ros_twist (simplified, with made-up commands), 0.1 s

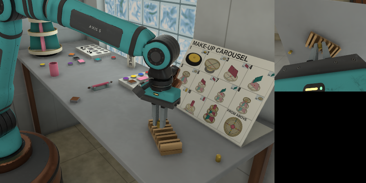R 163 -791 89, 0 -1 -100, 7 100 -1, 14. Base. Camera -443 -1094 516, 76 48 -43, 54 -84 0

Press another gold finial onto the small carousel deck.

twist: {linear: {x: 0.101, y: 0.268, z: 0.046}, angular: {x: 0.00, y: -0.03, z: 0.26}}
gripper: {position: 0.000}
cmd_vel: {linear: {x: 0.000, y: 0.000}, angular: {z: 0.00}}
